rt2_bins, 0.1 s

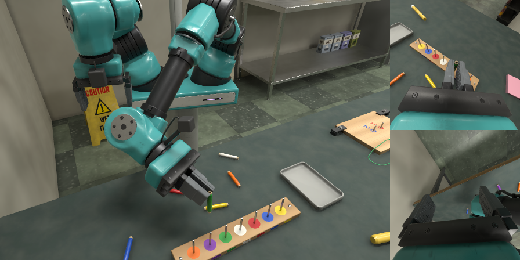R 553 -236 183, 0 0 -100, 0 100 0, 94. L 809 -53 108, 64 66 -40, 72 -69 1, 8. Camera 1130 -121 485, -80 13 -58, 17 99 -1

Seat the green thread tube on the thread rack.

0 128 128 128 128 128 128 0 133 134 126 128 128 128 255
